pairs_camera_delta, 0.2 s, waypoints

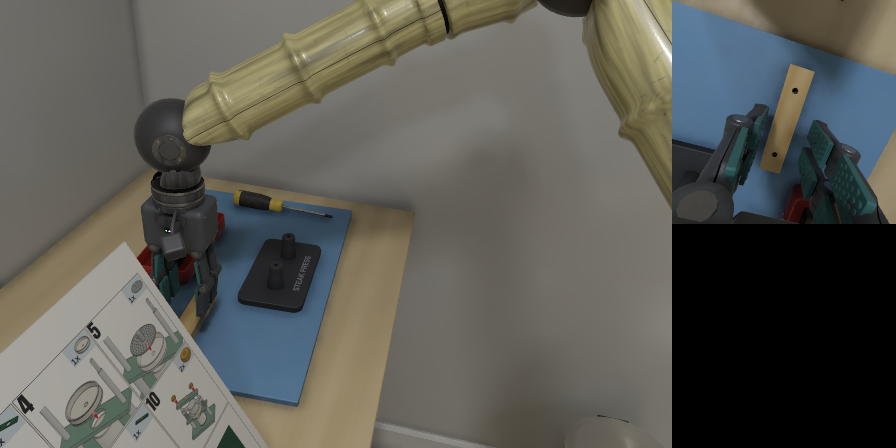R -206 95 738, -8 85 52, -98 -15 10, 42. Base. Camera 1360, 7 -85 -53

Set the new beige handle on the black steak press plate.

position x=-1 y=+9 z=+5 rotation rx=-0.1 ry=+0.0 rz=-0.1 | base forward=+0 left=+0 turn_left=+0.0
